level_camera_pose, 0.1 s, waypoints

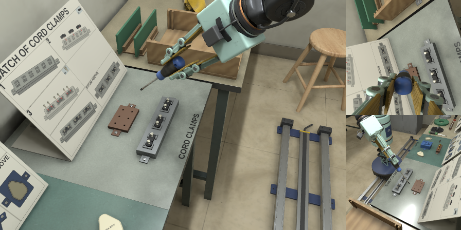R 5 509 679, -59 74 32, 49 64 -59, 32. Camera 726, 0 71 70, 100 0 0
R501627420441574532549564441032

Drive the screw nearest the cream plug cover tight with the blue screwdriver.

R500625418446579529573561468000
